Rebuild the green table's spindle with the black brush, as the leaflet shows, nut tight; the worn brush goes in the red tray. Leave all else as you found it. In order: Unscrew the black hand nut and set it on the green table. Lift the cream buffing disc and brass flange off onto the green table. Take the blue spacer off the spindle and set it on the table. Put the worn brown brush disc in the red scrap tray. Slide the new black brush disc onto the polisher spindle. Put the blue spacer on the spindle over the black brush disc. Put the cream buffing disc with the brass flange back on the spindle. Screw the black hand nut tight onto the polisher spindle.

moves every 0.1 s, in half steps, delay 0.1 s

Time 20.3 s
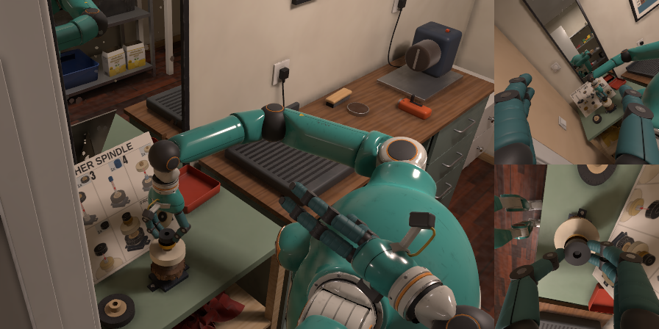C537 R464733489500600500405500532031t500476645i512523646m488523646e526674531 L533618385446502584567561542126t500575645i512426647m488426647e510661309

R498498496500396502500
R500498496500396502500e500492500
R500498496500396500500
R500498496500396500500
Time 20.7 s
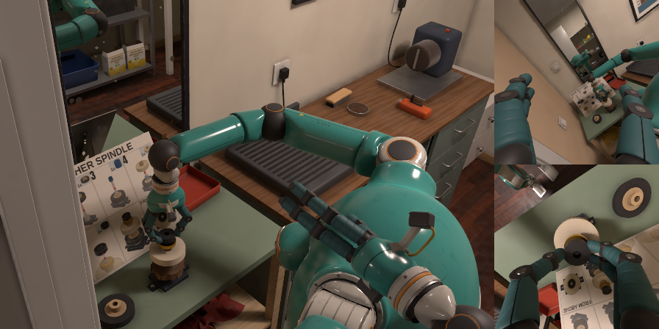C537 R464733489500600500410500456031t500475645i512522646m488523646e526674531 L533618385446502584567561542126t500575645i512426647m488426647e510661309

R500498496500396502500
R500498496500396502500t500513496i500493498
R500498496500396500500e498494500
R500498496500396500500
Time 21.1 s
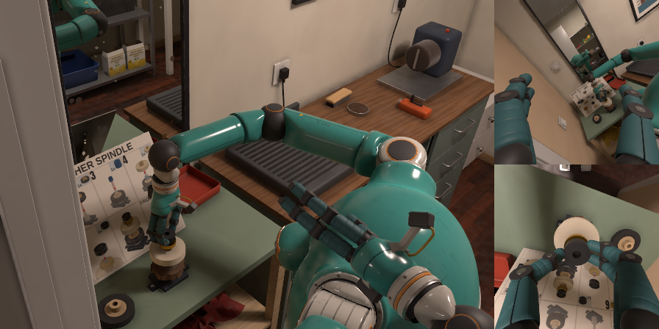C537 R464733489500600500468500405031t500475645i512522646m488523646e526674531 L533618385446502584567561542126t500575645i512426647m488426647e510661309

R500498496500396500500
R500498496500396500500
R500498496500394500500
R500498496500396500500e500494500
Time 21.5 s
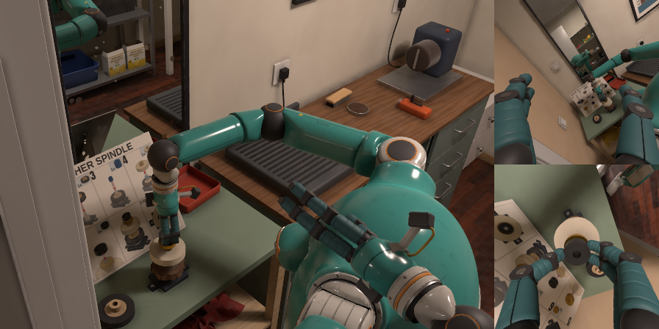C537 R464733489500600500544500410031t500475645i512522646m488523646e525674531 L533618385446502584567561542126t500575645i512426647m488426647e510661309

R502498496500398500500
R502498496500396502500
R502498498500396500500
R500498498500394500500e500496498
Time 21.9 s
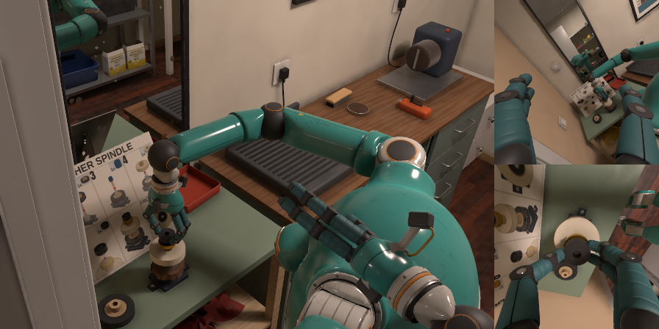C537 R464732489499600500594501467031t500475645i512522646m488523646e525674531 L533618385446502584567561542126t500575645i512426647m488426647e509661309

R500498498500398500500
R502498498500414500500
R502498498500430500500
R500498498500460500500
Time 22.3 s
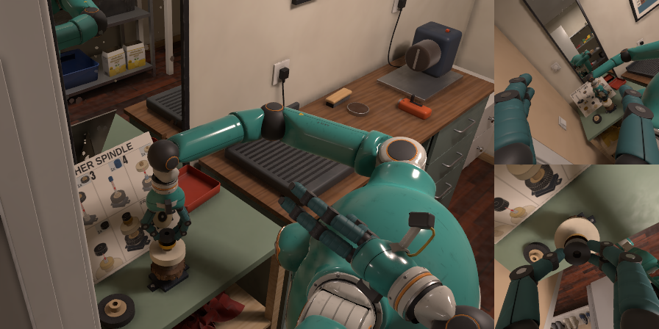C537 R464732489500600500594500535031t500475645i512523646m488523646e525673531 L533618385446502584567561542126t500575645i512426647m488426647e510661309

hold
hold
hold
R502498498500504500500t500507498i500496499m500495499
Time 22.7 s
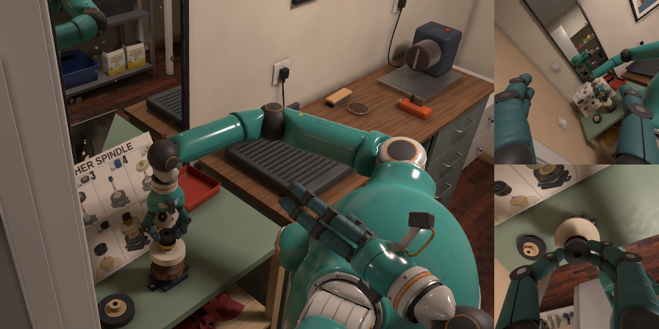C537 R464732489500600500589500546031t500476645i512523646m488523646e525674531 L533618385446502584567561542126t500575645i512426647m488426647e510661309

R502498498500510500500t500499500i500499500m500499500
R500500498500524500500t500498500i500502500m500501500
R500500498498544500500t500497500i500503500m500503500e500494500
R500500498498572500500t500497500i500504500m500504500
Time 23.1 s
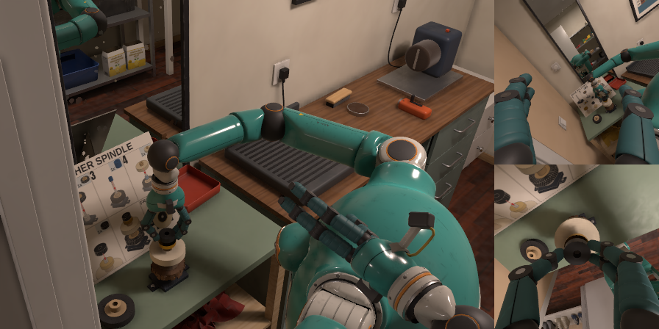C537 R464732489500600500594500533034t500473645i512524646m488525647e525674531 L533618385446502584567561542126t500575645i512426647m488426647e510661309

R500500500500596500500t500495500i500505500m500506500
R502502502500608498500i500505500
R500500502500610498500
R500500500500610500500i500502500e500496500
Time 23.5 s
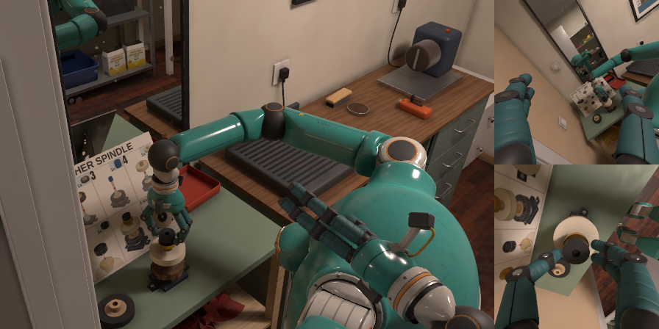C537 R464732489500600500593500463044t500469645i512530647m488530647e526674531 L533619385446502584567561542126t500575645i512426647m488426647e510661309

R500500500500608500500
R500498500500610500500
R500500500500610498500
R500500500500610500500
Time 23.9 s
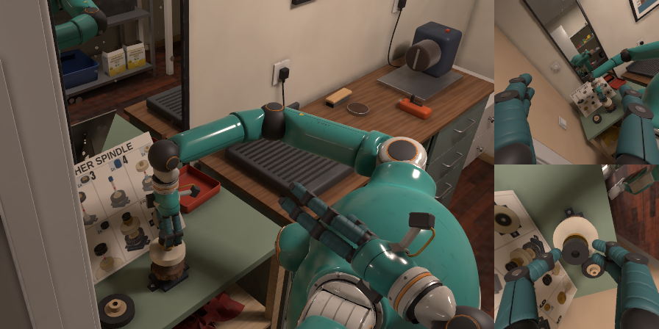C537 R464732489500600500535500406046t500468645i512531647m488531647e526674531 L533619385446502584567561542126t500575645i512426647m488426647e510661309

R500500500500610500500e500496502
R500500500498610500500
R500498500498608500500
R500500502500610500500
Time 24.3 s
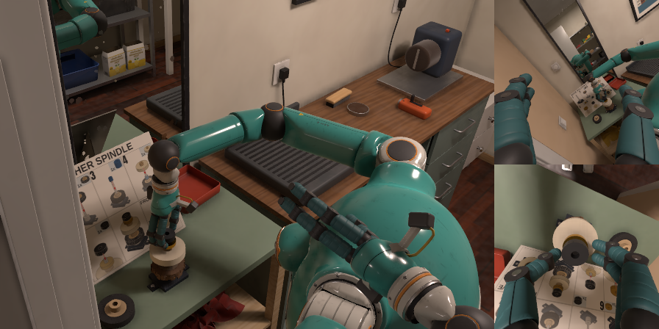C537 R464732489499600500455500411046t500468645i512531647m488531647e525674531 L533619385446502584567561542126t500575645i512426647m488426647e510661309

R500500500500610498500e500496498
R500500500498610498500
R500498500500608500500
R500502500500608500500
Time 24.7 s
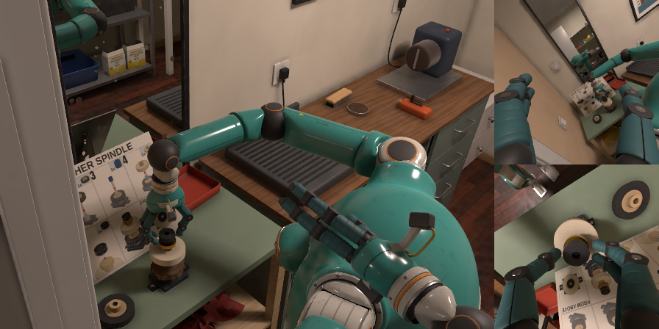C537 R464732489500600500404500473046t500468645i512531647m488531647e525674531 L533618385446502584567561542126t500575645i512426647m488426647e510661309

R500500498500608500500
R500500500500610500500e500496500
R500500500500612500500
R500500500498610500500
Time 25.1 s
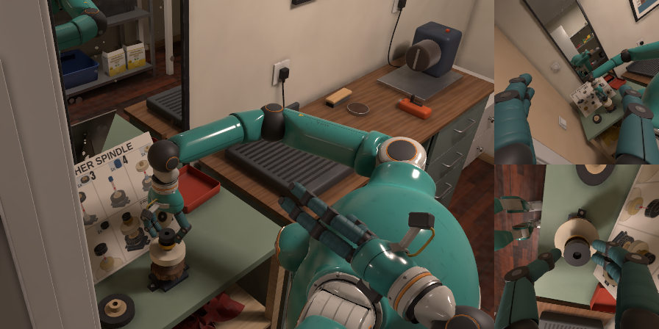C537 R464732489500600501415500552046t500468645i512531647m488531647e525674531 L533618385446502584567561542126t500575645i512426647m488426647e510661309

R500500500498610500500
R500500502500610500500e500498500
R500500500500610498500
R500500500500608500500
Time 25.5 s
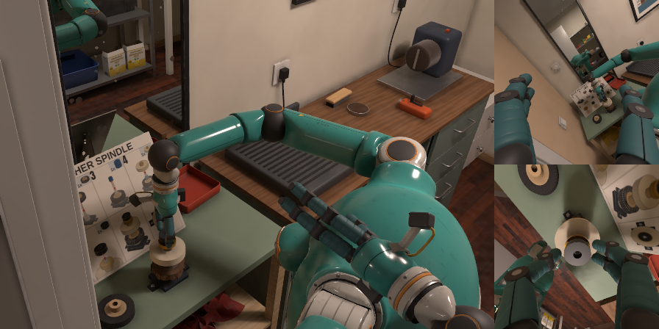C537 R464732489500600500481500598046t500468645i512531647m488531647e526675531 L533618385446502584567561542126t500575645i512426647m488426647e510661309

R500500500500606500500
R500500500500592500500e500498500
R500500500498570500500
R500500500500538500500
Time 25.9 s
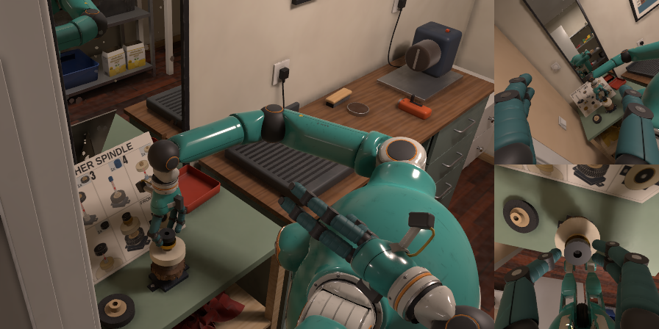C537 R464732489499600500551500586046t500468645i512531647m488531647e526675531 L533619385446502584567561542126t500575645i512426647m488426647e510661309

hold
R500500500500502500500
hold
hold
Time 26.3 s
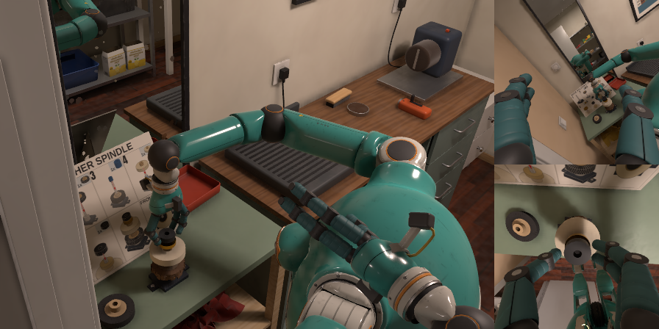C537 R464732489499600500561500579046t500468645i512531647m488531647e526675531 L533619385446502584567561542126t500575645i512426647m488426647e510661309

hold
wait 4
R500502500500496500500t500507501i500492500m500491500
R500502500500490500500t500511501i500488500m500488500
R500500500500478500500t500511500i500488500m500488500
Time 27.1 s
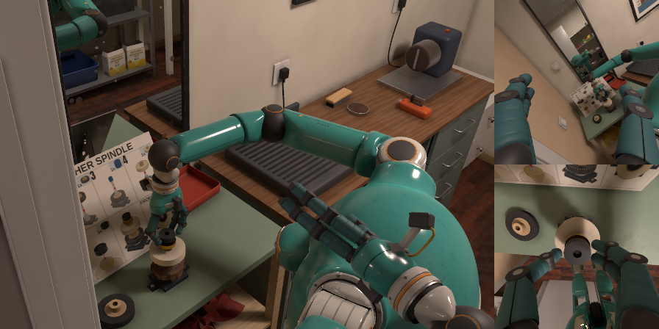C537 R464732489500600500559500581040t500471645i512528647m488527647e526675531 L533618385446502584567561542126t500575645i512426647m488426647e510661309

R500500500500462500500t500502499i500498499m500498499
R498500500500442500500t500506497i500495498m500496498
R498500500500424500500t500511495i500492496m500493496
R498498500500410500500t500510497i500492498m500493498e500492500
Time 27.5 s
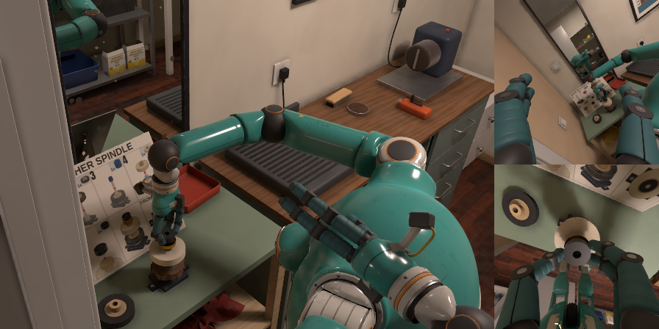C537 R464733489500600500527500596032t500475645i512525647m488523647e526675531 L533619385446502584567561542126t500575645i512426647m488426647e510661309

R498498500500402502500t500510497i500492498m500493498
R498498500500396502500i500491498m500492498
R498498500500396502500t500512496i500490497m500490497
R498498498500396500500
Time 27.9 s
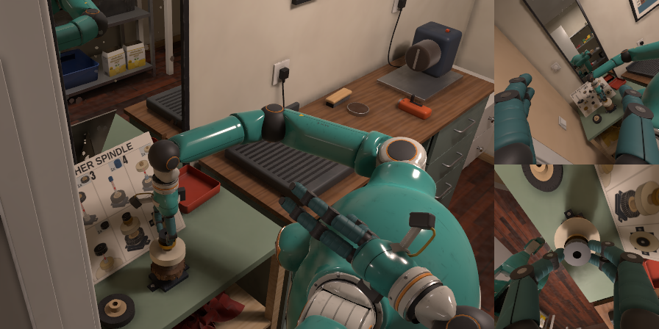C537 R464733489500600500455500589031t500476645i512524646m488523646e526675531 L533618385446502584567561542126t500575645i512426647m488426647e510661309

R498498498500396500500e498492498
R498498498500396502500
R498498498500396502500
R498498498500396500500
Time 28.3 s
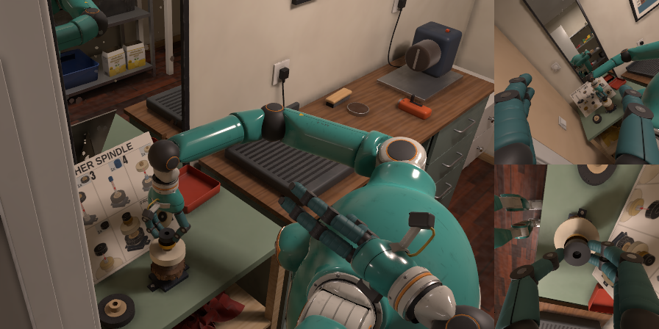C537 R464733489500600500405500531031t500476645i512524646m488523646e526674531 L533618385446502584567561542126t500575645i512426647m488426647e510661309

R498498498500396500500
R498498496500396502500e500492500
R500498496500398502500
R500498496500396500500
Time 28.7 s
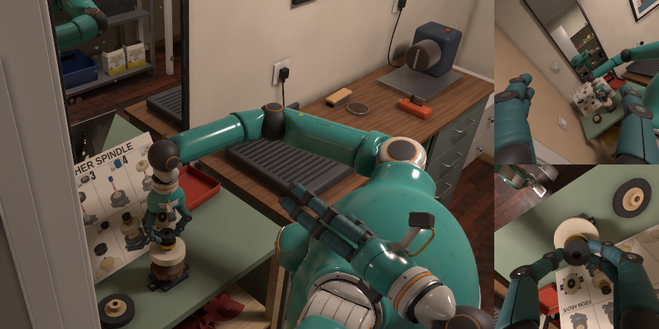C537 R464733490500600500410500455031t500475645i512524646m488522646e526674531 L533618385446502584567561542126t500575645i512426647m488426647e510661309

R500498496500396500500
R500498496500396502500
R500498496500396502500
R500498498500396500500e500492498
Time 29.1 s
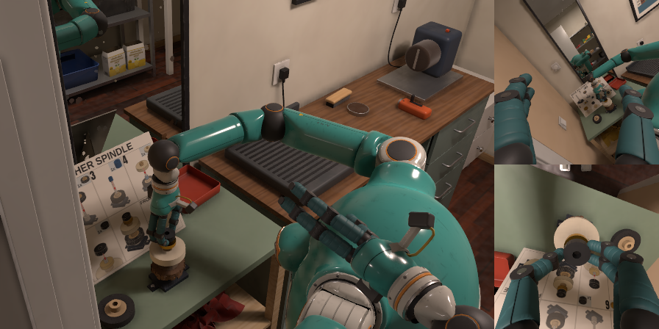C537 R464733489499600500468500405031t500475645i512524646m488522646e526674531 L533618385446502584567561542126t500575645i512426647m488426647e510661309

R500498498500396500500
R500498498500396500500
R500498498500396500500
R500498498500396500500
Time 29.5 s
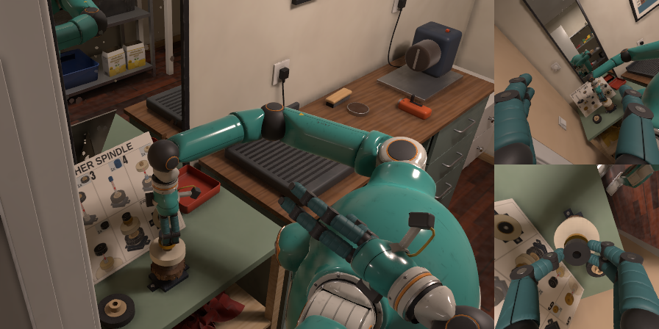C537 R464732489500600500544500410031t500475645i512524646m488522646e526674531 L533618385446502584567561542126t500575645i512426647m488426647e510661309

R500498498500396500500e500494502
R500498498500396500500
R500498498500396500500
R500498498500398502500
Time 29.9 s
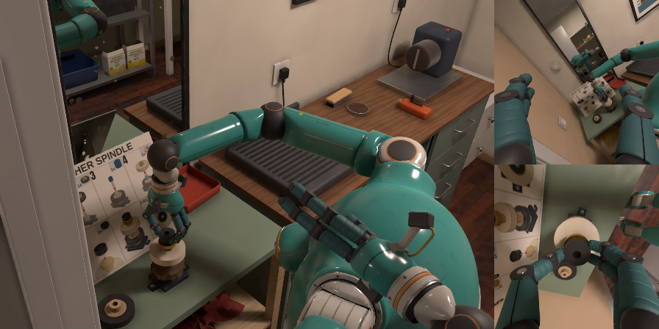C537 R464732489500600500595500468031t500476645i512524646m488522646e525673531 L533619385446502584567561542126t500575645i512426647m488426647e509661309

R500498498500400502500
R500498500500412500500e500494500
R500498500500430500500
R500498500500462500500
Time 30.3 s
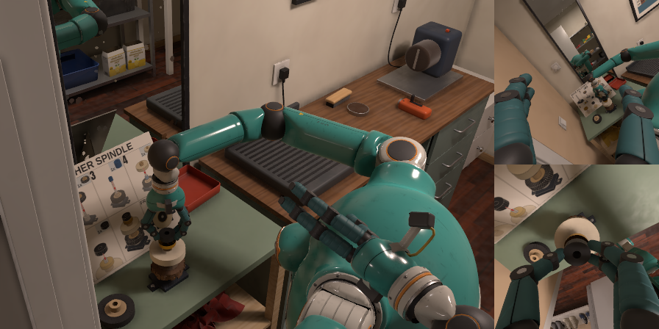C537 R464732489500600500593500536031t500476645i512524646m488522646e525673531 L533618385446502584567561542126t500575645i512426647m488426647e509661309

R500498500500488500500
hold
hold
R500498500500504500500t500506498i500495499m500496499
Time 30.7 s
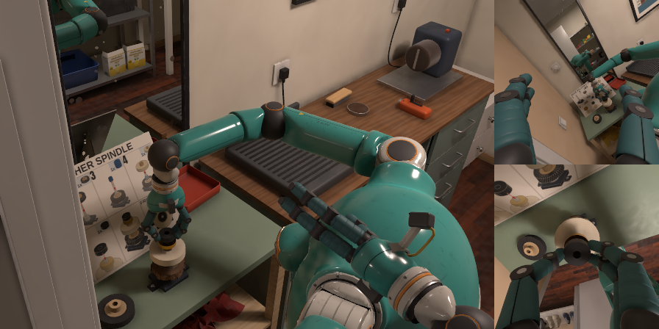C537 R464732489500600500589500546031t500476645i512524646m488522646e525673531 L533618385446502584567561542126t500575645i512426647m488426647e509661309

R500498500500510500500t500501500i500499500m500499500
R500498500500524500500t500498500i500502500m500501500
R500498500500542500500t500497500i500503500m500503500
R500500500500572500500t500496500i500504500m500504500
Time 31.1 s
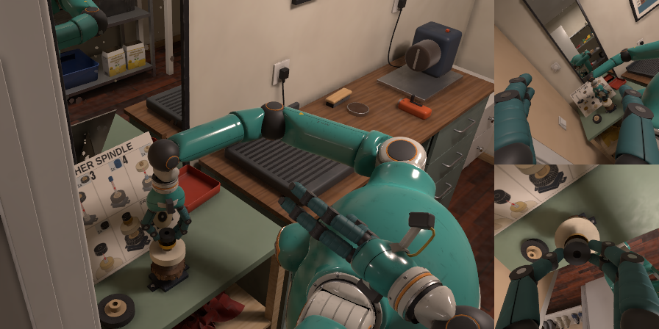C537 R464732489500600500594500533034t500474645i512525646m488524646e526673531 L533618385446502584567561542126t500575645i512426647m488426647e509661309

R500502500500598498500t500495500i500504500m500506500e500498498
R500500500500606498500i500504500
R500498500500608500500
R500502500500610500500m500502500
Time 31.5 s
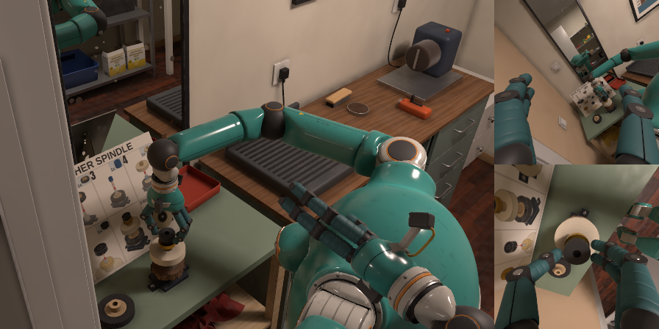C537 R464732489500600500593500463044t500469645i512530646m488529646e525673531 L533618385446502584567561542126t500575645i512426647m488426647e510661309

R500500500500610500500e500498500
R500500498498610500500
R500498500498610500500
R500500502500608498500
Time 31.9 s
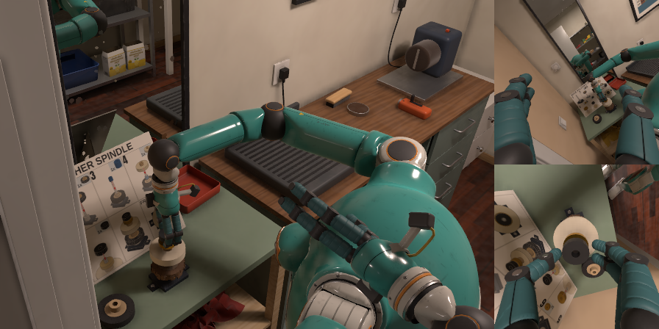C537 R464732489500600500535500406045t500468645i512531646m488531646e526673531 L533618385446502584567561542126t500575645i512426647m488426647e510661309

R500500500500608500500e500496498
R500500498500610500500
R500498500500610500500
R500502500498608498500
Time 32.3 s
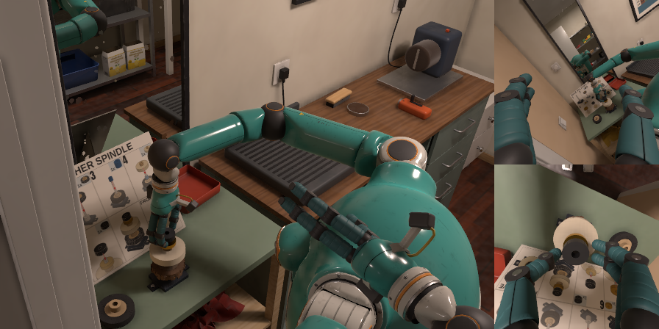C537 R464732489500600500455500411045t500468645i512531646m488531646e526673531 L533618385446502584567561542126t500575645i512426647m488426647e510661309

R500500500498610500500e500498502
R500500500500610500500
R500498500500610500500
R500500500500610500500
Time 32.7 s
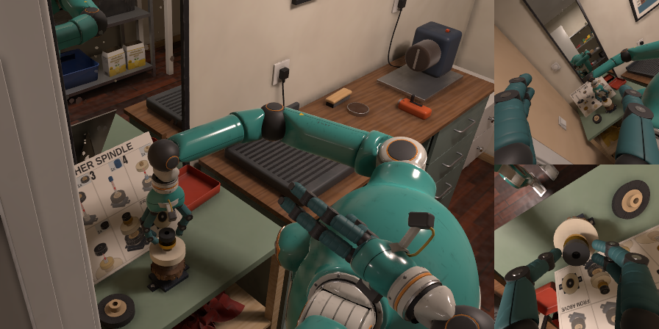C537 R464732489500600500404500473045t500468645i512531646m488531646e526674531 L533619385446502584567561542126t500575645i512426647m488426647e510661309

R500500500500608500500e500498500
R500500500498608498500
R500500500498610500500
R500500500500610500500e500498502
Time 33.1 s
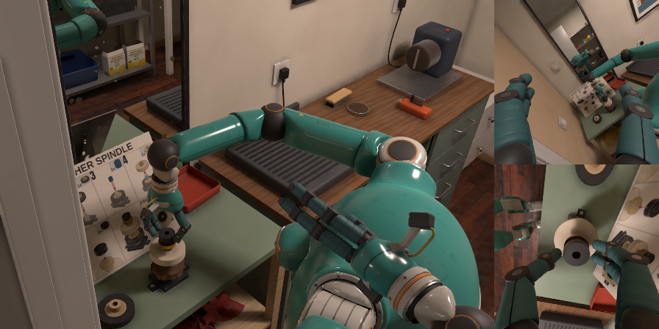C537 R464732489500600500415500552045t500468645i512531646m488531646e526674531 L533619385446502584567561542126t500575645i512426647m488426647e510661309

R500500500500610500500
R500500500500610500500
R500500500498610500500
R500500500498608498500e500498500
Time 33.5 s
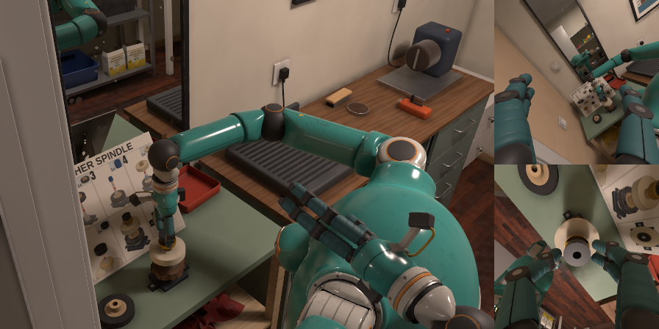C537 R464732489499600500481500598045t500468645i512531646m488531646e526674531 L533619385446502584567561542126t500575645i512426647m488426647e510661309

R500500502500606498500
R500498502500590500500
R500500500500570500500
R500500500500540500500
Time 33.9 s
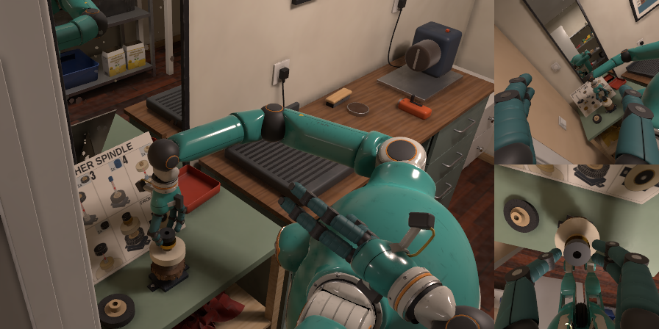C537 R464732489500600500550500586045t500468645i512531646m488531646e526674531 L533619385446502584567561542126t500575645i512426647m488426647e510661309

hold
hold
R500500500500496500500t500504500i500496500m500496500
R500500500500490500500t500511500i500488500m500488500
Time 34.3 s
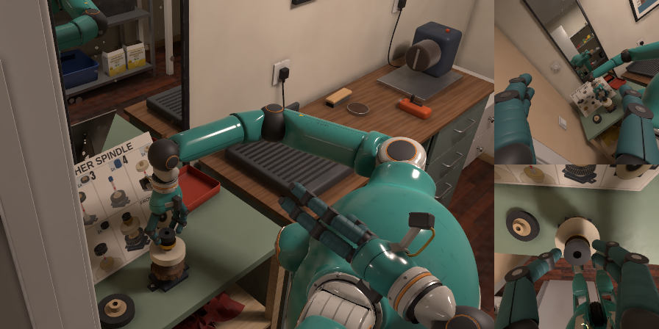C537 R464732489499600500560500580045t500469645i512531646m488531646e526675531 L533618385446502584567561542126t500575645i512426647m488426647e510661309

R500500500500478500500t500512500
R500500500500462500500t500502500i500499500m500499500
R500502500500442500500t500504498i500499499m500499499
R500502500500424500500t500509496i500495497m500495497e500494498
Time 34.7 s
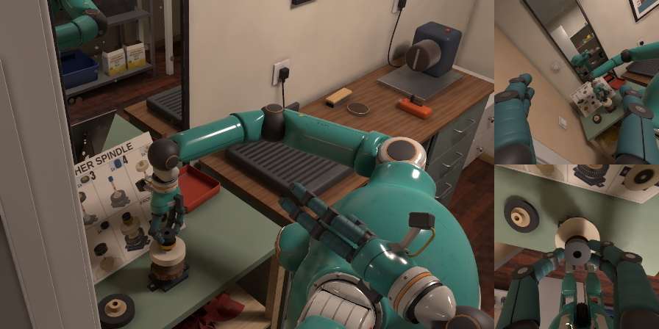C537 R464732489500600500540500591034t500474646i512525647m488524647e526675531 L533618385446502584567561542126t500575645i512426647m488426647e510661309

R500500500500410500500t500511496i500491497m500492497
R500498500502400502500
R500498500500396502500t500512497i500490498m500491498
R498498502500398500500
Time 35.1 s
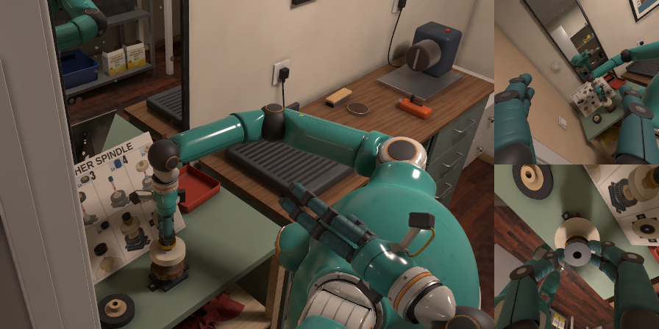C537 R464732489500600500472500596031t500476645i512524646m488523646e526674531 L533618385446502584567561542126t500575645i512426647m488426647e510661309

R498498500500398500500e498492500
R498498500500396502500m500492498
R498498500500396502500
R498498500502396502500
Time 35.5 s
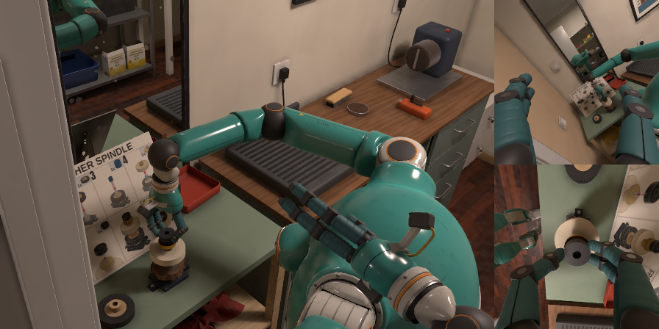C537 R464732489500600500413500549031t500475645i512523646m488523646e526674531 L533619385446502584567561542126t500575645i512426647m488426647e509661309

R498498500502396500500
R498498500500396500500e500494498
R498500500500396502500
R498500498500396502500
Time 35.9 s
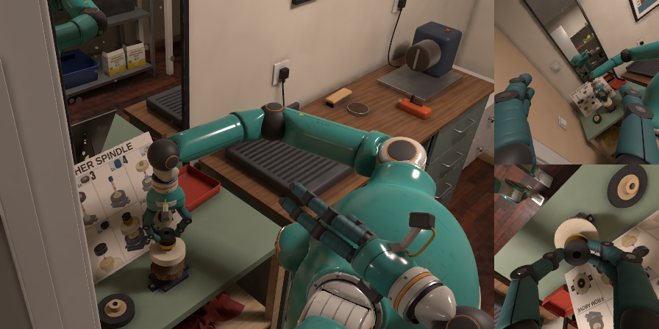C537 R464732489500600500404500474031t500475645i512523646m488522646e525674531 L533618385446502584567561542126t500575645i512426647m488426647e510661309

R498498498500396500500
R498498498500398500500
R498500498500396502500e500494500
R498500498500396502500
